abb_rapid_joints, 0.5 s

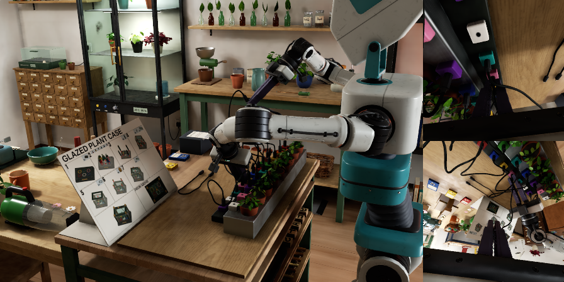R joints 93 42 -62 122 79 -78 -134, 473 -40 323, 55 48 -68, -61 79 7, 4. L joints 104 39 -120 97 -48 43 120, 469 59 76, -3 -59 -80, 100 -6 0, 12. Torso joints 403. Base. Camera -57 1386 721, 41 -85 -33, -90 -43 -3
T_ROB_R: MoveAbsJ [93.5,41.7,-61.7,122.4,78.6,-78.3,-134.1], vmax, fine, tool0;
T_ROB_R: g_MoveTo 3.8;
T_ROB_L: MoveAbsJ [103.6,39.2,-120.5,97.1,-47.7,43.2,119.7], vmax, fine, tool0;
T_ROB_L: g_MoveTo 11.6;
Set_torso [402.8];
Set_base [0.0,0.0,0.0];

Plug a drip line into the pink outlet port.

T_ROB_R: MoveAbsJ [93.4,41.7,-61.7,122.4,78.5,-78.3,-134.2], vmax, fine, tool0;
T_ROB_R: g_MoveTo 0.5;
T_ROB_L: MoveAbsJ [103.9,39.0,-120.5,96.9,-47.5,43.8,120.0], vmax, fine, tool0;
T_ROB_L: g_MoveTo 23.2;
Set_base [-0.1,0.0,0.0];
